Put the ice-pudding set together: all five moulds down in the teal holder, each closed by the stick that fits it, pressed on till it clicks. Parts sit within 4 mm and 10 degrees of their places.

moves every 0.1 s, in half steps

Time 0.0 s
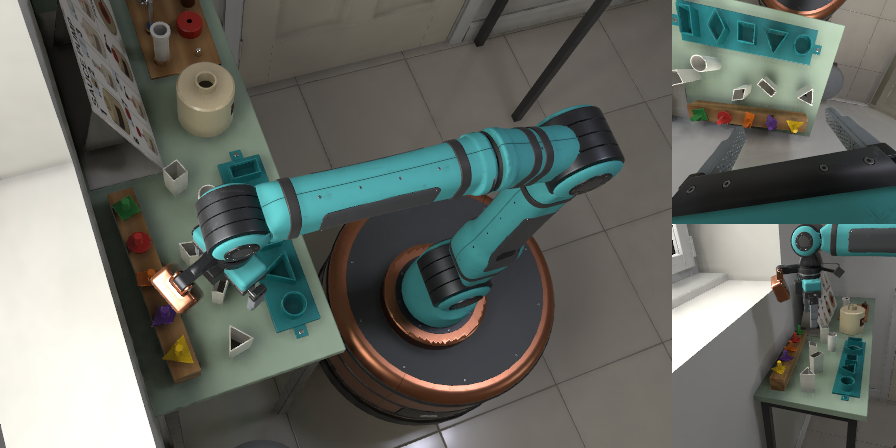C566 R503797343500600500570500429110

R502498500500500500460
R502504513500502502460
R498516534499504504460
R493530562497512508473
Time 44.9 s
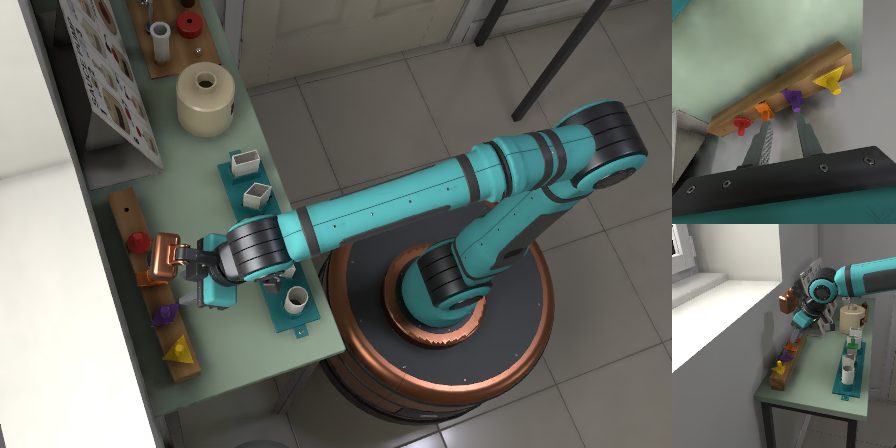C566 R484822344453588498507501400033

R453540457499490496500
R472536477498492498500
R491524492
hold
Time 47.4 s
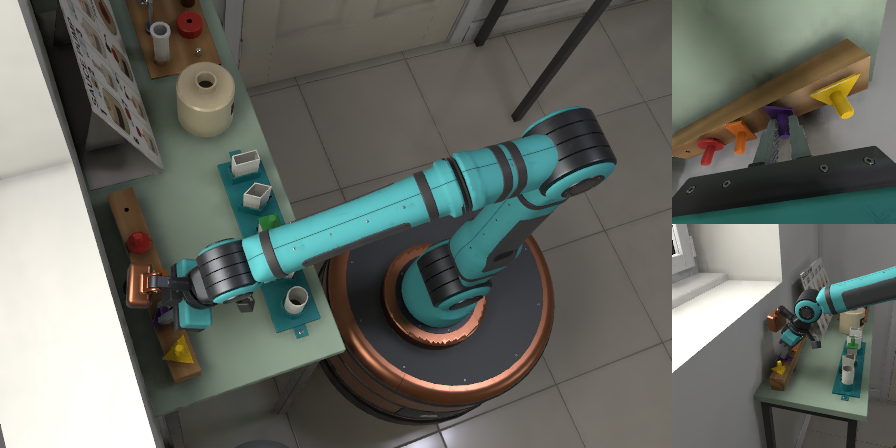C566 R477838339455589494513500401014

hold
R502492500
R502470500
R502442500
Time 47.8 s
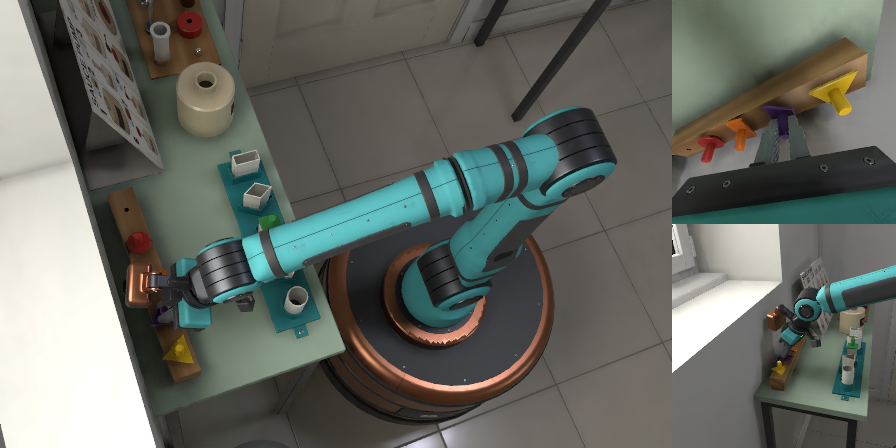C566 R477835339455589494513500401014

R502408500
R505388505500502500500
R519386528500506500500
R536404557500510500500
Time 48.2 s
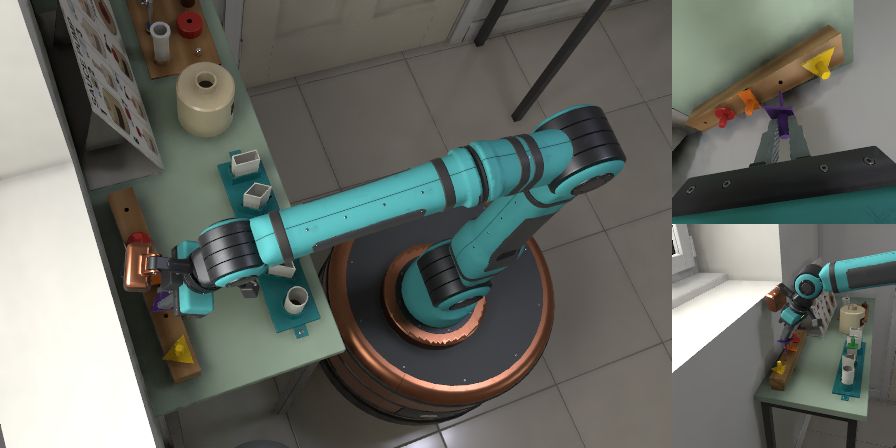C566 R478817341455589495511500401014

R555440587500516500500
R566472605500520500500
R573492613500522500500
R575496615500522500500
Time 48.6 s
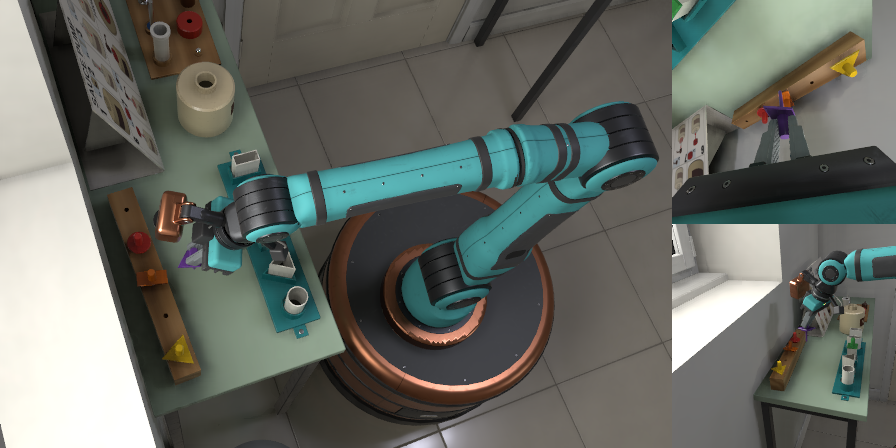C566 R490812360454589500499499400014

R574498617502522500500
R574500617502522498500
R574500617502522498500
R573500615502522498500
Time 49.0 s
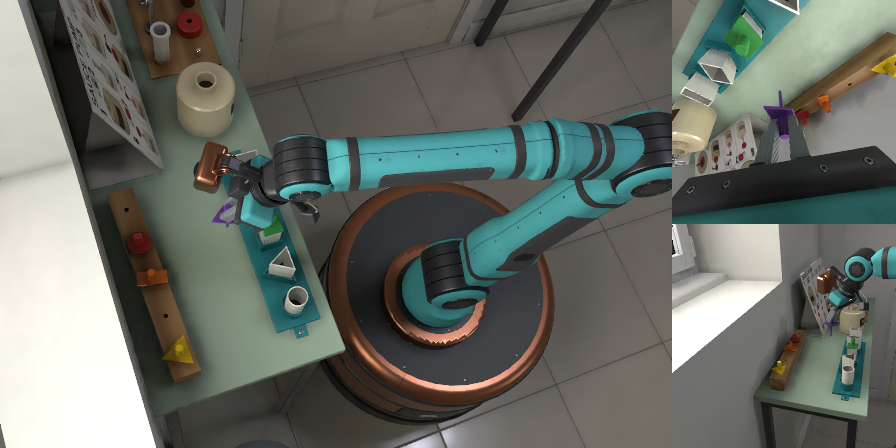C566 R503812380455589505486499401014

R571504612502522500500
R567510603502520500500
R551520580502516500500
R533528553502512498500
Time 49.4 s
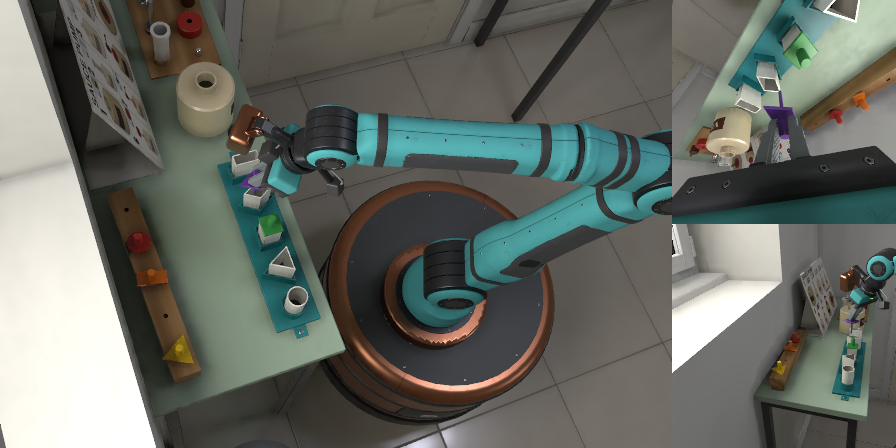C566 R513814397455589511475499403014

R516522525
hold
hold
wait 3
R502500502
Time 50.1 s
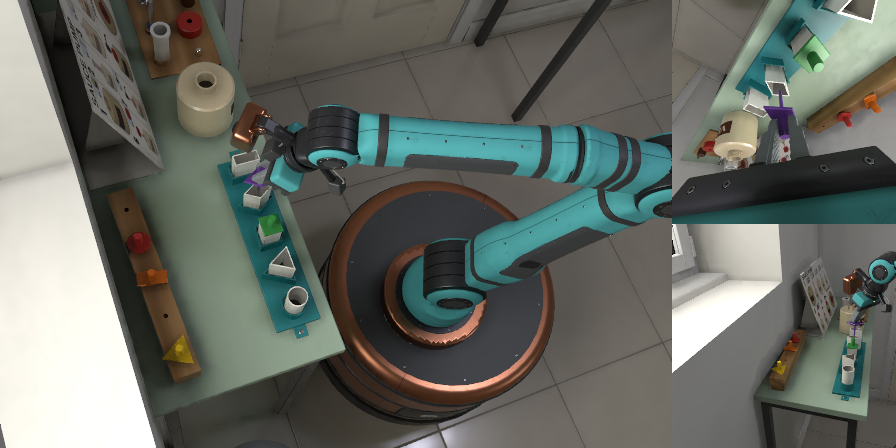C566 R515816399456589512473500404014

hold
hold
hold
R501512504
R501528504
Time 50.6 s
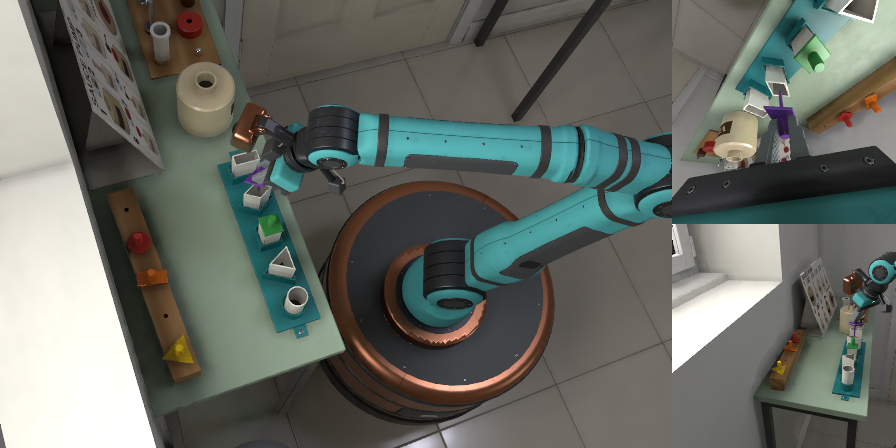C566 R515817399456589512473500404014

R501544504
R502552502
R502550502
R502544500
